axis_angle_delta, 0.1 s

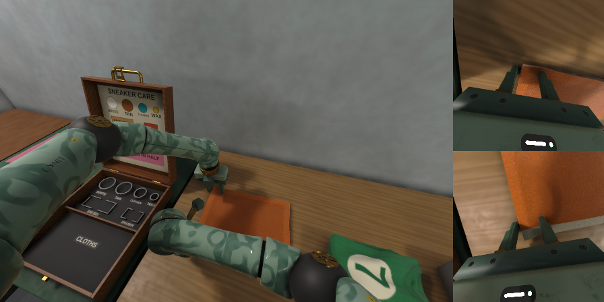R 366 185 17, 35 -6 -93, 6 -100 8, 43. L 567 198 16, 8 -9 -99, 6 -99 9, 44. Base. Head 17 40. Camera 151 25 591, 73 23 -64, 29 -96 0

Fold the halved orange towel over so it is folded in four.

right position: 0.1 -0.1 -0.2; gripper: 3.5
left position: 0.0 -0.1 -0.4; gripper: 3.7
base: 0.0 0.0 0.0
